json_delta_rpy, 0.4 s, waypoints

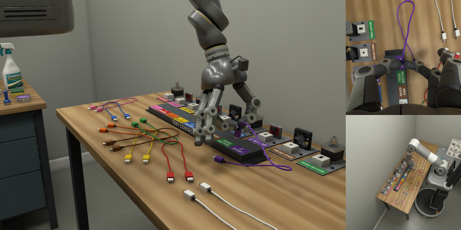R 484 -228 86, -2 -42 -91, -97 23 -9, 5, tips 0 -17 159, 30 95 176, 0 11 160, -30 95 176. Base. Camera -104 -749 378, 57 76 -31, 80 -60 -1

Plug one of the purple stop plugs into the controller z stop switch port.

{"arm": {"position": {"x": 44.2, "y": -0.3, "z": -2.7}, "rotation": {"roll": -18.1, "pitch": 12.2, "yaw": 0.1}, "grip": 0.00, "thumb": {"thumb_x": 0.0, "thumb_y": 12.4, "thumb_z": -7.7}, "index": {"index_x": 0.0, "index_y": 0.3, "index_z": -0.1}, "middle": {"middle_x": 0.0, "middle_y": -18.4, "middle_z": -11.5}, "ring": {"ring_x": 0.0, "ring_y": -0.7, "ring_z": 0.4}}, "base": {"forward": 0.8, "left": 0.0, "turn_left": 0.0}}
